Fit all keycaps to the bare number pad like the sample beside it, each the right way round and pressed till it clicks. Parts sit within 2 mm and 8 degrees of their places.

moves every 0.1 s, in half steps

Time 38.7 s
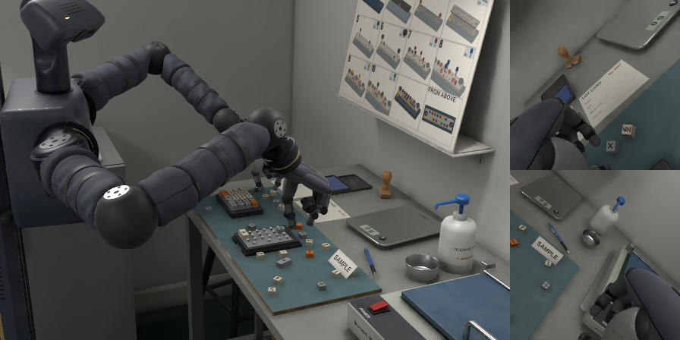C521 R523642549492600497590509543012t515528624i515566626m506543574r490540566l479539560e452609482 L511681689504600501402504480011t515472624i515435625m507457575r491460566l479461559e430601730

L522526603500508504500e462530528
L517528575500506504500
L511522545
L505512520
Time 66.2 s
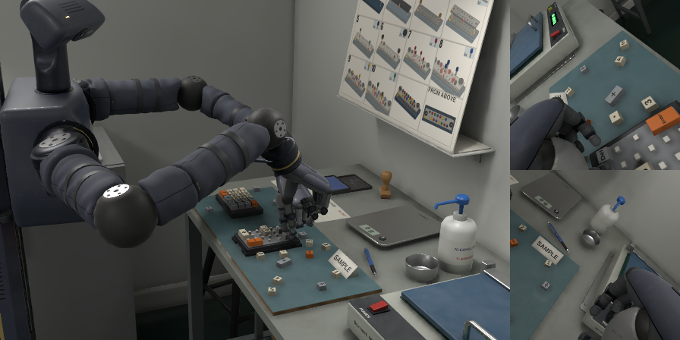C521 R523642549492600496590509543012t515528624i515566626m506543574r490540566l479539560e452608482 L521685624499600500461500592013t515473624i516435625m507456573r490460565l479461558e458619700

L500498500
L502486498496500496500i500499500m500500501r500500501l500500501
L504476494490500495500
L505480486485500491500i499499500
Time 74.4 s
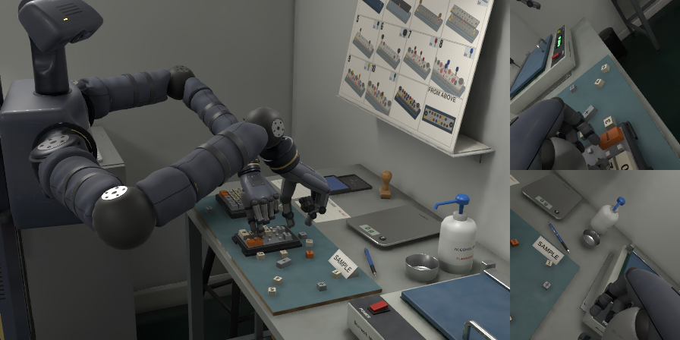C521 R522641549492600496590508543012t515528624i515566626m506543574r490540566l479539560e452609482 L502683623507599488459514590008t516468623i515433625m506457574r490460566l479461559e449616715

L502496504t499508503i500502500e498494502
Re498492500 L523488511500500502500t499505501m500500499e502496498
L547484521504500502500m500499500
L582488531508500503500t500498499
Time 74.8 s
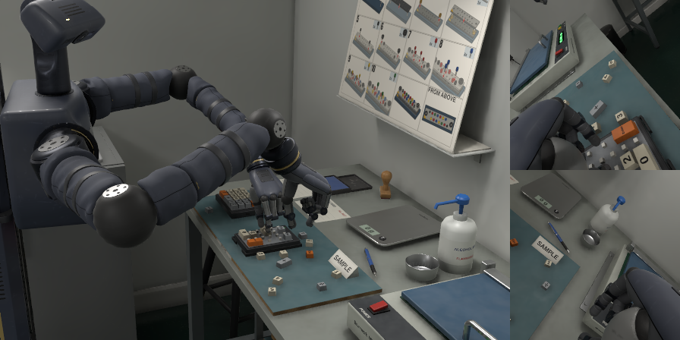C521 R523642549492600496590509543012t515528624i515566626m506543574r490540566l479539560e452608482 L509681626505599490459511591012t515473625i515434625m506457574r490460566l479461559e450615714

L609500539510498505500
L607518539510498505500e537528446
L586528533510500503500e531522446
Re502504500 L553526521
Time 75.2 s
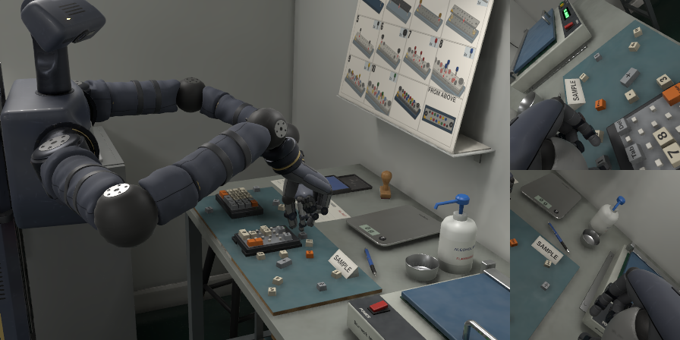C521 R523641549492600496590509543012t515528624i515566626m506543574r490540566l479539560e452608482 L529685634501600497459503591011t515472624i515434625m506456574r490460566l479461559e456621703

L527520510504498500500
L510514505
hold
hold
hold
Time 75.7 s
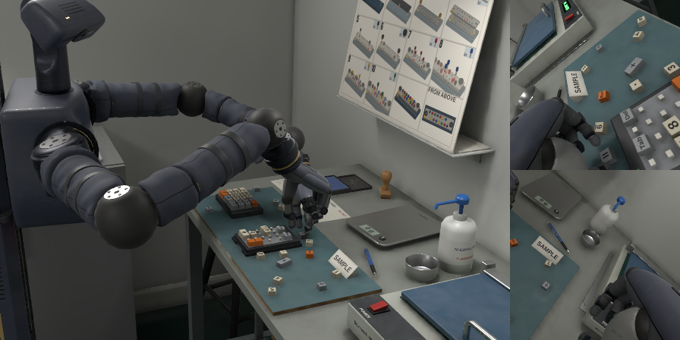C521 R523642549492600496590509543012t515528624i515566626m506543574r490540566l479539560e452609482 L531687635501600499458502591011t515472624i515434625m506456574r490460566l479461559e458623700

L500512500500502500500
L500526498t500497500i500504500
L500522498t500496500
L502508500i500505500
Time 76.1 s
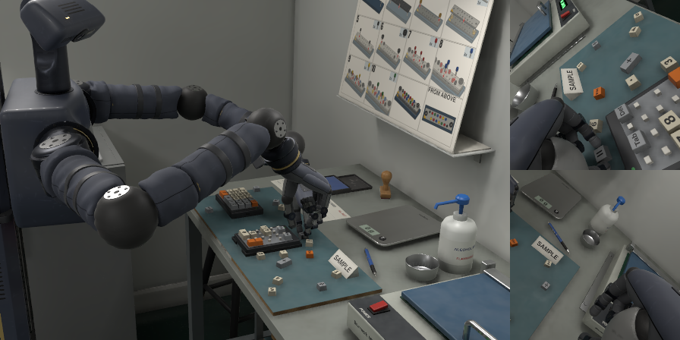C521 R523642549492600496590509543012t515528624i515566626m506543574r490540566l479539560e452609482 L531690635501600499459501591009t515470624i515436625m506456574r490460566l479461559e458625699

L500502500t500496500i501505500
Li501505500
Lt500500499i500501500
Lt500500499m500500499r500500499
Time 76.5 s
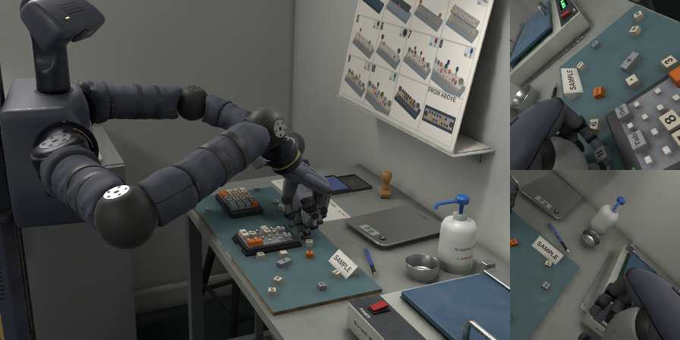C521 R523642549492600496590509543012t515528624i515566626m506543574r490540566l479539560e452609482 L531691635501600499459502591005t515468624i516440626m506456574r490460566l479461559e458626699

Ll500500499
Lm500501498
L498496500500498500500
L496482498500484500500
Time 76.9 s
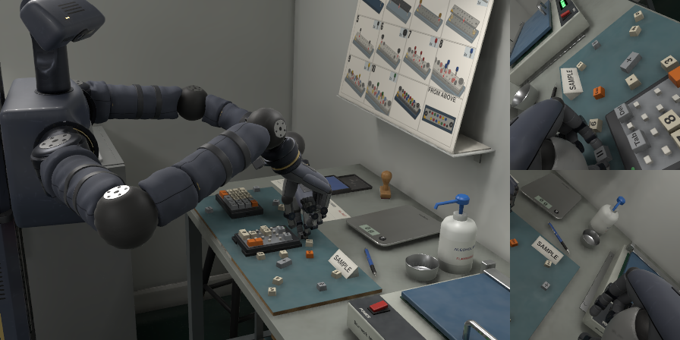C521 R523642549492600496590509543012t515528624i515566626m506543574r490540566l479539560e452609482 L531691635501600499458502591006t515469624i516440626m506457573r490460565l478461558e458625699

L492466497500468500500i500501499e493446522
Re500500500 L488460495500456500500e493416518
L486464493500448500500e494404506
L484468493500446500500e495396490
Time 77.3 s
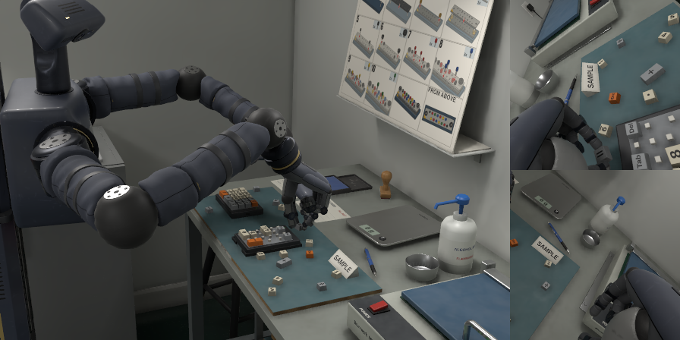C521 R523642549492600496590509543012t515528624i515566626m506543574r490540566l479539560e452609482 L529684634501600499437501578006t515469624i516440625m506457573r490460565l478461558e457610702

L484478493498448502500t501498500e497416482
L486488495498448502500e499450484
L486498495500450502500e502486492
L488500495500450500500t500499500e502514502
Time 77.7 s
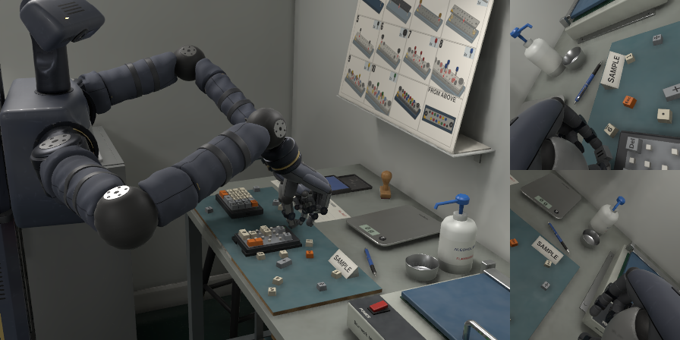C521 R523642549492600497590509543012t515528624i515566626m506543574r490540566l479539560e452609482 L526680633501600499411501545005t515469624i516440625m506457573r490460565l478461558e456598700

L483500491498436500500e508538500
L479498491498418500500
L479498489498414500500
L479500489500420500500
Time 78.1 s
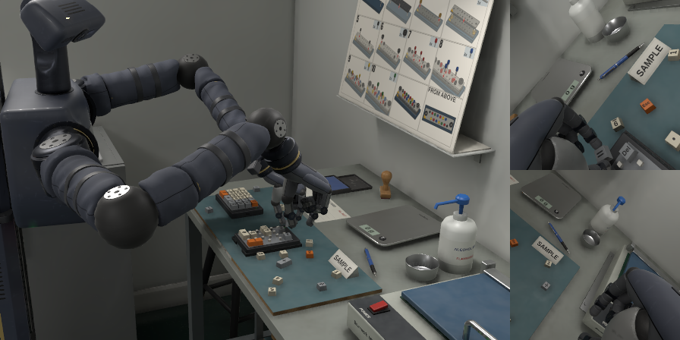C521 R523642549492600496590509543012t515528624i515566626m506543574r490540566l479539560e452609482 L522680631501600498400501493006t515469624i516440625m506457573r490460565l478461558e459604696

L483508491500440500500
L490516497500462500500e514504465
L496512500500482500500e509502477
L498504500
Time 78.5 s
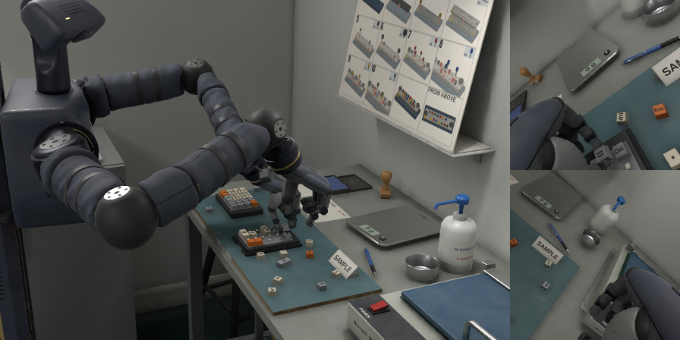C521 R523642549492600496590509543012t515528624i515566626m506543574r490540566l479539560e452609482 L519682630502600499407502463006t515469624i516440625m506457573r490460565l478461558e462605689

hold
hold
L500506498504502506500
L502512496508502507500
